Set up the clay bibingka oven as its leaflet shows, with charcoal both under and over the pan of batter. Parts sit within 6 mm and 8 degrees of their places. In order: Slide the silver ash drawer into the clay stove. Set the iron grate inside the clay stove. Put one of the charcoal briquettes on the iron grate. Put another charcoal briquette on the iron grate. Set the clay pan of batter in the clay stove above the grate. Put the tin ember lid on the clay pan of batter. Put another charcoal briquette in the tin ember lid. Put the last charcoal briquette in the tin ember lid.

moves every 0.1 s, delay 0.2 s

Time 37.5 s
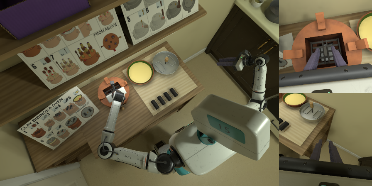C572 R645761398445574538557501582026e696760318 L452785348475588541585500553052e457730246

hold
hold
hold
L500498500
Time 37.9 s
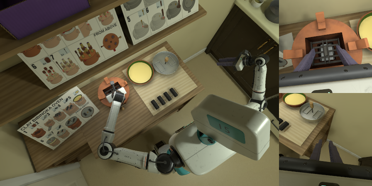C572 R645761398445574538557501582026e696760318 L452785347475588541585500553084e457730246

L500489501
L501479501
L501469500e499485504
L503463499499502500500
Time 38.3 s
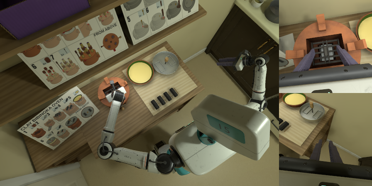C572 R645761398445574538557501582026e696760318 L452780348475588541585500553084e457728246

L513470496499508500500
L525480494499514499500
L530489492499517499500
L532495492498518500500
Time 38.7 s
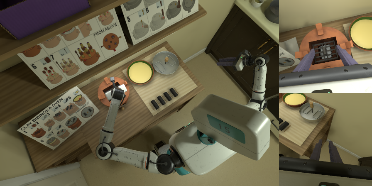C572 R645761398445574538557501582026e696760318 L458767346480588543590500543084e456723246

L532501492498519499500
L533504492499519499500
L533506491499518499500
L533505490498518500500
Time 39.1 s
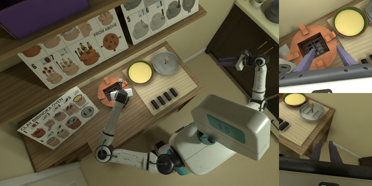C572 R645761398445574537557501582026e696760318 L471766343491589544598500519084e456723243

L532506490498518500500
L532508491498518499500
L532509491499518499500
L532510491499519500500
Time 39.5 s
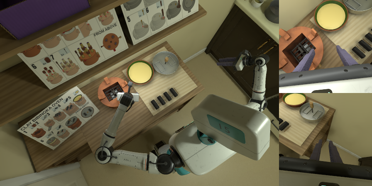C572 R645761398445574537557501582026e696760318 L488770339505590543599500487084e456725242

L530512490498519500500
L530513490498518500500
L530514491499518500500e502502507
L529514491499518501500e502502508
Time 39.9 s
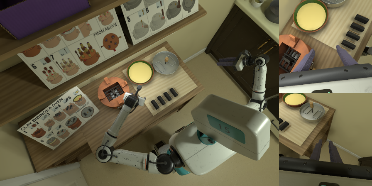C572 R645761398445574538557501582026e696760318 L501775334517591538591500459084e456727244

L528515490499518501500
L528517490498518500500
L528516491499518500500
L526515491499517501500
